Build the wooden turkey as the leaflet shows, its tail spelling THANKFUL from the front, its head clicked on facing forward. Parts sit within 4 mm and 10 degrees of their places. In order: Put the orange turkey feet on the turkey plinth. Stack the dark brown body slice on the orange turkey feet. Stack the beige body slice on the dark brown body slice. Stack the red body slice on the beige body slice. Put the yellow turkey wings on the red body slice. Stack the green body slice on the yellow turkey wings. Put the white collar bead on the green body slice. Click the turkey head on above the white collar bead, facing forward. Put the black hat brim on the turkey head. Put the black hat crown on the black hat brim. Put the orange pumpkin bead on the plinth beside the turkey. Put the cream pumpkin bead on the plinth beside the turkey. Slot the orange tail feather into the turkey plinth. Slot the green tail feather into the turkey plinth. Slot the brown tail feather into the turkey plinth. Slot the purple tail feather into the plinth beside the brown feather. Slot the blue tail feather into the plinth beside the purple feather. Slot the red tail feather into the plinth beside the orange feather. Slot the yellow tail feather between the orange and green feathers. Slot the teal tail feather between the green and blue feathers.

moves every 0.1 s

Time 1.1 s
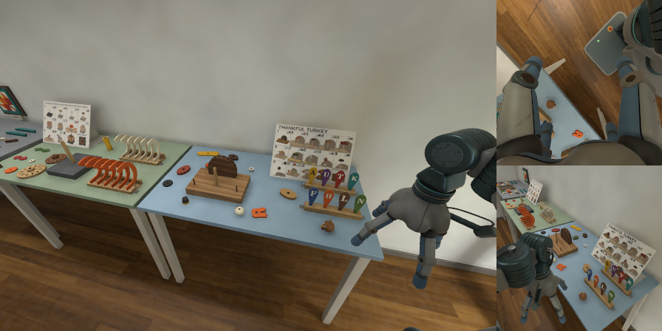C536 R591610324500600500400500505161t500407658i593500658m500593658r407500658e578554257 E502535

hold
R500497500e500497500
R500490500e500490500
R500483500e500483500
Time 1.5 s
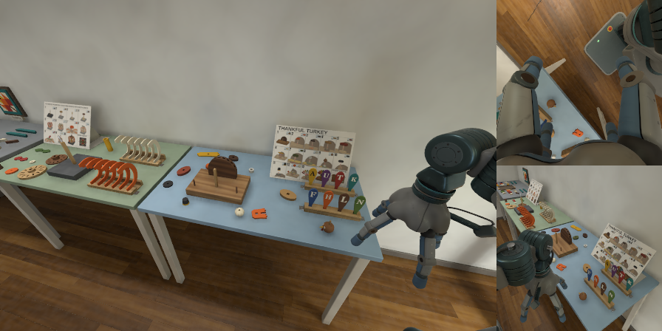C536 R591610324500600500400500505161t500407658i593500658m500593658r407500658e578555257 E502535

R500480500e500480500
R500483500e500483500
R500491500e500491500
hold
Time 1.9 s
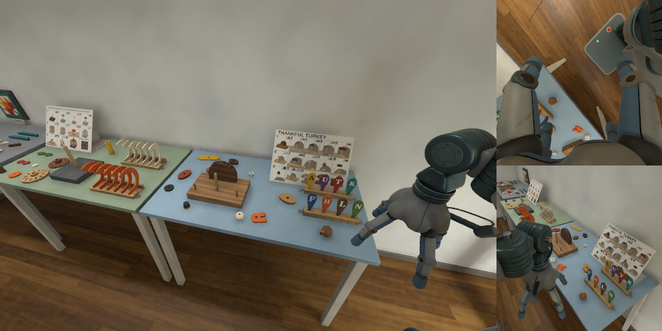C536 R591610324500600500400500505161t500407658i593500658m500593658r407500658e578554257 E502535

hold
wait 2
B500500503
B500500513
B500500529
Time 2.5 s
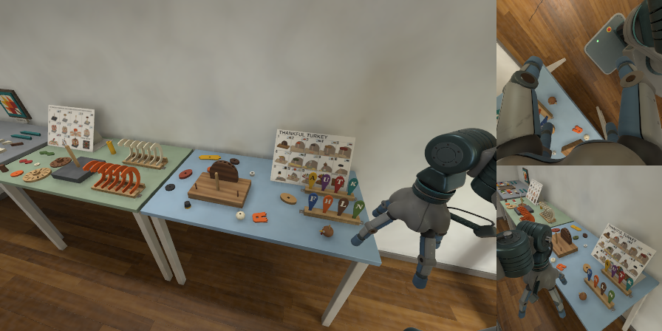C536 R591610324500600500400500505161t500407658i593500658m500593658r407500658e578554257 E502535

R499500500 B500500546
B501500558
B501500565
R499500501 B500500567
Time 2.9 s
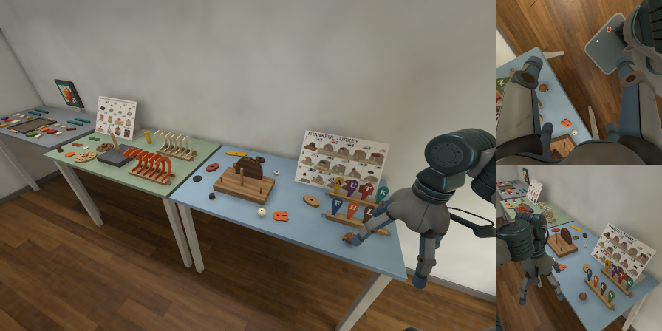C536 R591610324500600500400500505161t500407658i593500658m500593658r407500658e578554257 E502535

B500500564
B501500556
B501500544
R501500500 B500500530
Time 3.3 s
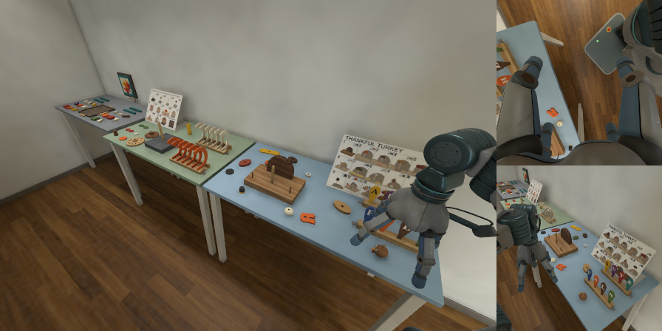C536 R591610324500600500400500505161t500407658i593500658m500593658r407500658e578554257 E502535

B500500514
R501500499 B506500508
B517500517
B529501534
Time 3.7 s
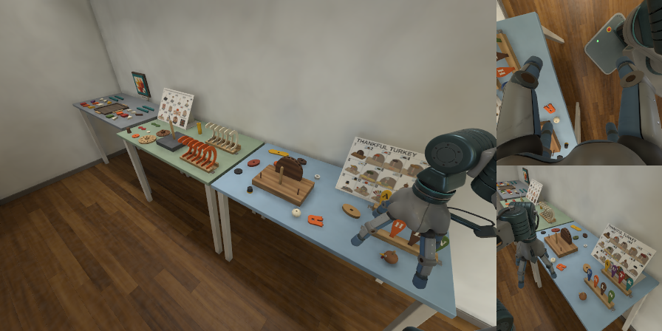C535 R591610324500600500400500506161t500407658i593500658m500593658r407500658e578554258 E502535

B541502549
R499500502 B550503558
R499500502 B557503565
B560504569
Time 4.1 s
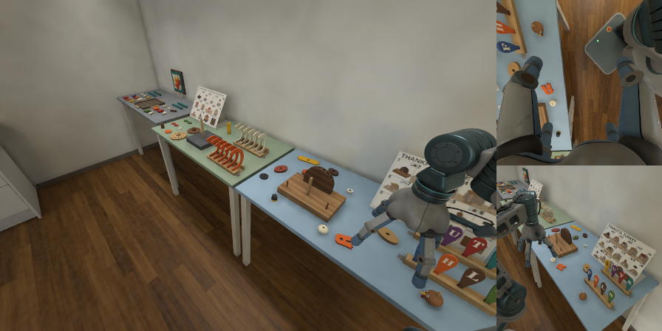C536 R591610324500600500400500505161t500407658i593500658m500593658r407500658e578554262 E502535

B561504571
B560504568
B555503562
B548503554
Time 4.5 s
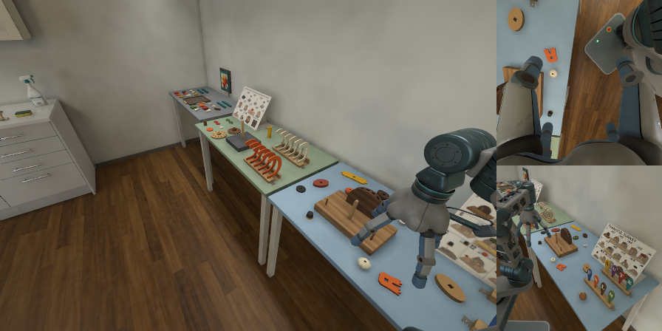C536 R591611324500600500400500505161t500407658i593500658m500593658r407500658e578554257 E502535

B538502542
B526501528
B513501513
R501499497 B507500499
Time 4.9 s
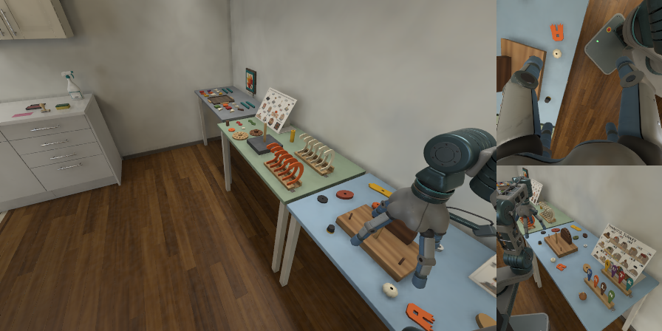C536 R591610324500600500400500505161t500407658i593500658m500593658r407500658e578554257 E502535

B512500485
B524500470
B535499456
R501501502 B545498443
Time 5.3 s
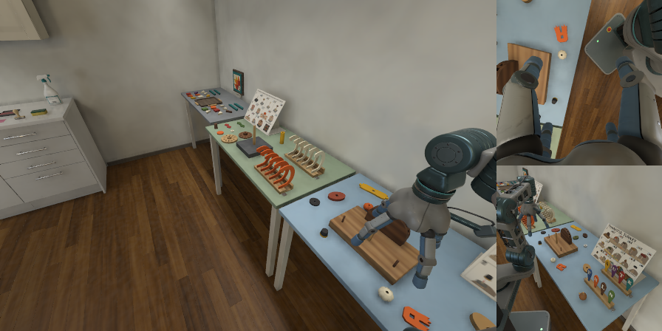C536 R591610324500600500400500505161t500407658i593500658m500593658r407500658e579554259 E502535

B552497435
R501501501 B556496429
B558496427
R501500499 B557496430
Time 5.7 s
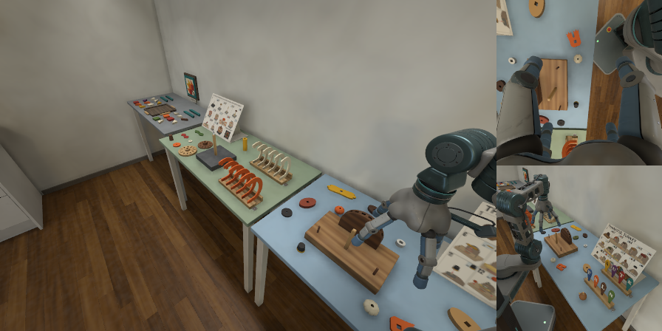C536 R591610324500600500400500505161t500407658i593500658m500593658r407500658e579554257 E502535

B554497435
B547497443
B539498453
B529499466
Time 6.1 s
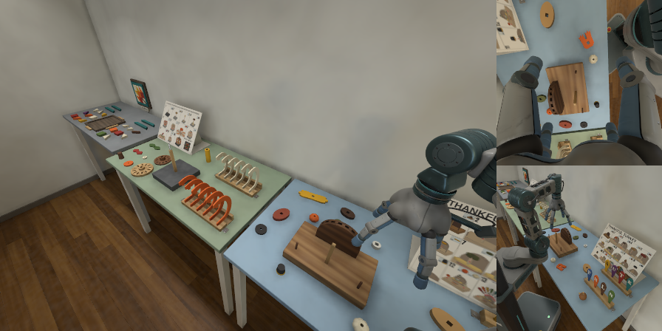C536 R591610324500600500400500505161t500407658i593500658m500593658r407500658e578554257 E502535

R499499499 B517499482
B505499492
R499499498 B500499491
B499499478
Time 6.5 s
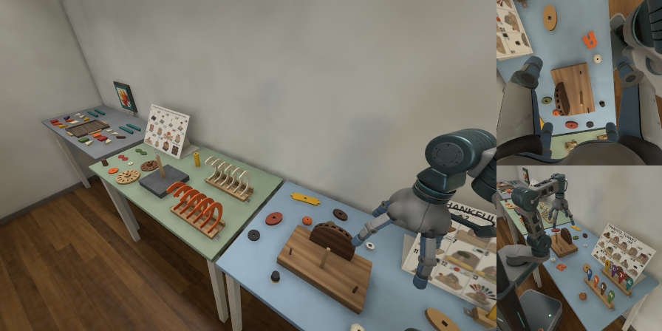C536 R591610324500600500400500505161t500407658i593500658m500593658r407500658e579554258 E502535

B500499463
R501500500 B500499450
B499499441
R501500500 B499499433
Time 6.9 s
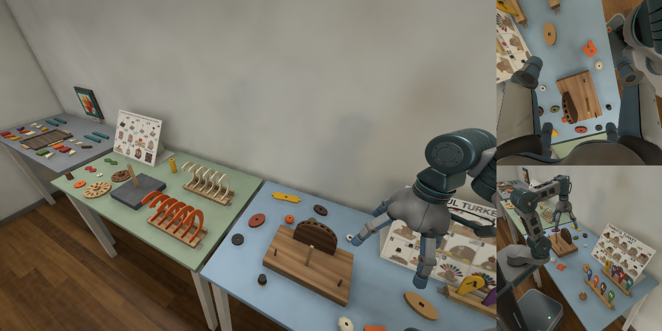C536 R591610324500600500400500505161t500407658i593500658m500593658r407500658e579554257 E502535

B500499429
B500499426
R500500500 B500499427
B500499429
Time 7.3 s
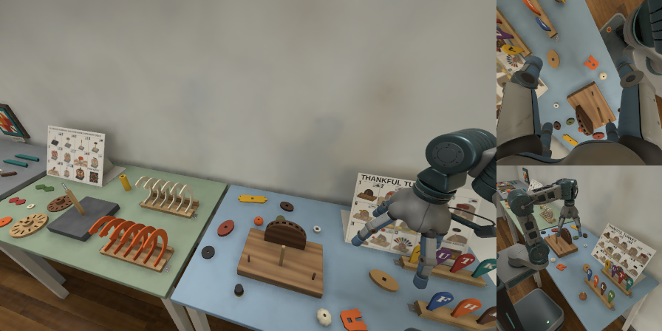C536 R591610324500600500400500505161t500407658i593500658m500593658r407500658e579554257 E502535

B499499435
B499499443
B500499453
B500499465
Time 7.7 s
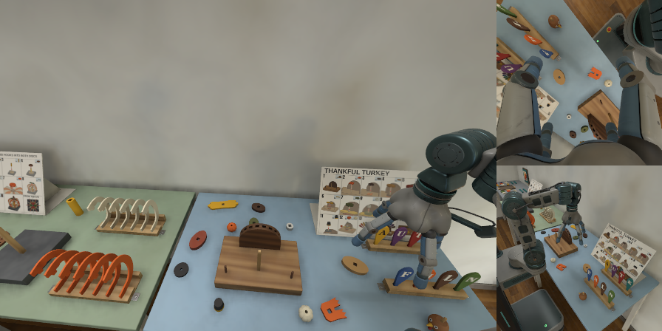C536 R591610324500600500400500505161t500407658i593500658m500593658r407500658e578554257 E502535

R499500501 B499499479
B499499492
hold
hold
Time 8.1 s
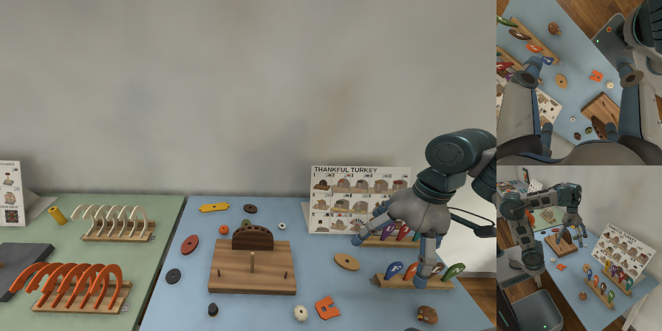C536 R591610324500600500400500505161t500407658i593500658m500593658r407500658e579554257 E502535

hold
hold
B500500500 E496508
E484530
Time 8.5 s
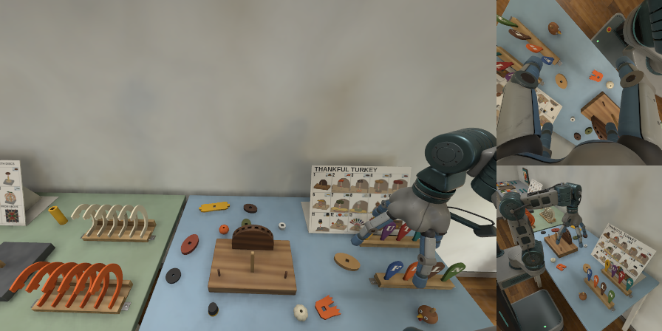C536 R591610324500600500400500505161t500407658i593500658m500593658r407500658e579554257 E502535

E471556
E463571
E467563
E479540
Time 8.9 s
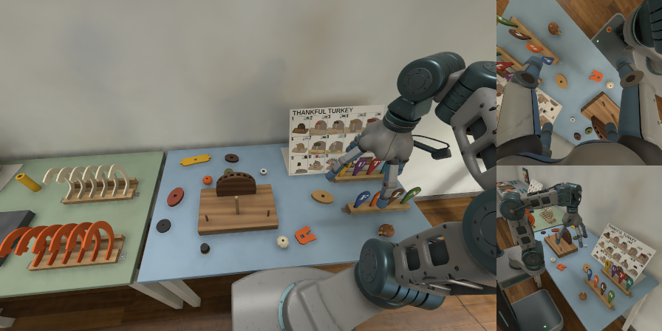C551 R577605338500600500400500492161t500407658i593500658m500593658r407500658e574549271 E495550

hold
hold
hold
hold
hold
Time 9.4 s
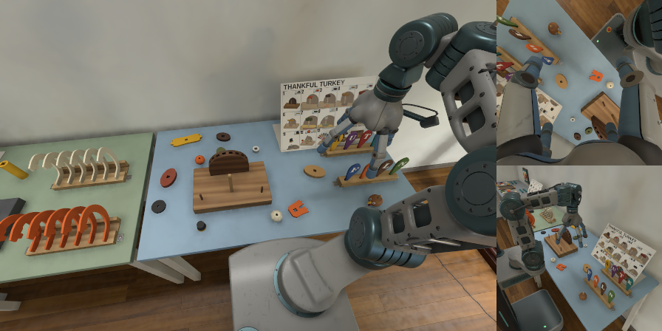C554 R574604342500600500401500488161t500407658i593500658m500593658r407500658e572548274 E493554

hold
R499501500
R497504501500498501500
R491510504499494503500e504499503
R485518507499490506500e509498506
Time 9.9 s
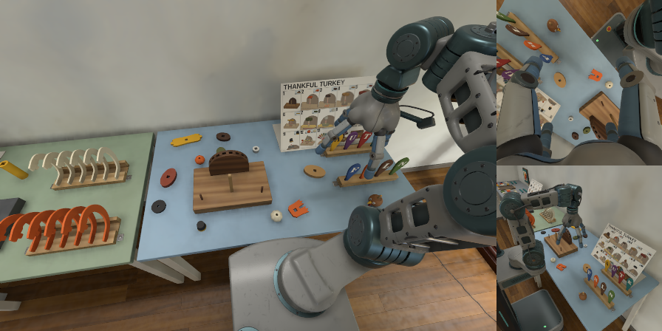C554 R572606343498600499401498484161t500407658i593500658m500593658r407500658e573547275 E493554

R479527508500486508500e509498508
R474536508500483509500e507499509
R470544506501480508500e506499510
R470550503502477507500e505500511
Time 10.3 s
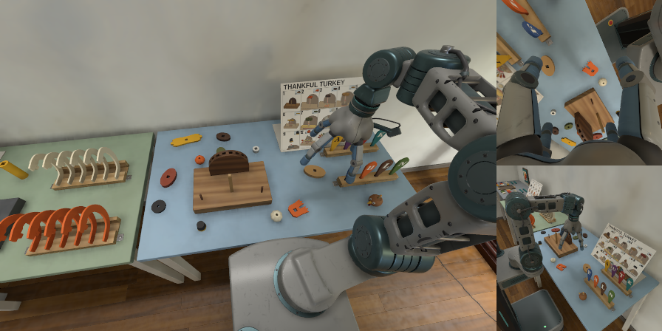C554 R561621346487599496409486461161t500407658i593500658m500593658r407500658e576547279 E493554

R472555497503476505500e502502512
R476559492504475502500e498502511
R481560487505474499500e496503510
R488558483506474497500e493504508
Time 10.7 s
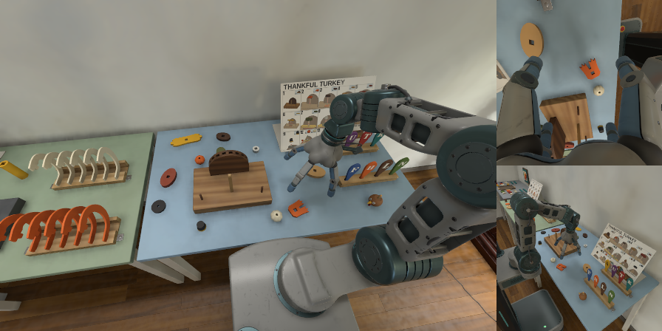C554 R551645343485599495430485430161t500407658i593500658m500593658r407500658e576548285 E493554

R495553480506474495500e490507506
R500546480506476493500e488506504
R503538482505478493500e489506503
R505528486504482493500e490505502
